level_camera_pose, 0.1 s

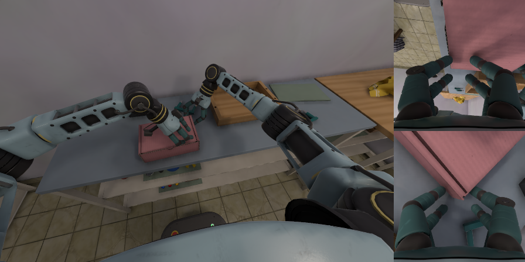R -26 462 436, -46 84 -27, -84 -32 45, 38, tips 19 -30 131, 19 24 130, -19 30 131, -19 -30 131. L -43 408 293, 49 87 9, -29 7 96, 27, tips 18 24 130, 19 -19 129, -19 -20 129, -19 19 129. Base. Camera 510, 0 79 61, 100 0 0
R493616359454584473416468545038t500500500i500500500m500500500r500500500 L489602323549587509471507596027t500500500i500500500m500500500r500500500 B500500500

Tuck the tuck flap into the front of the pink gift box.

R493616359454584473416468545041i500504501m500501500r500499500 L490604323550586505471511595036t500506501i500489502m500490502r500511502
